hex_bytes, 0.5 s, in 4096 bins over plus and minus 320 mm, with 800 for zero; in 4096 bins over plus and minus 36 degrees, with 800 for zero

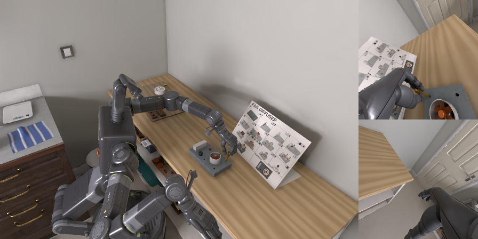R 81 850 478, 0 100 0, 87 0 -49, 96, tips 15 -12 123, 21 106 124, 4 106 125, -13 107 122, -28 104 102. L 255 933 958, 0 100 0, -85 0 53, 3, tips 15 -37 124, 24 -54 126, 6 -57 125, -10 -43 56, -22 -42 51. Base. Camera 1033, -1 59 81, 100 1 0

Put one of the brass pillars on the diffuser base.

80080080080080080000080080080080080080080080080080080080080080080080080B7FF800800800FFF800800800800800800800800800800800800800800800800800800
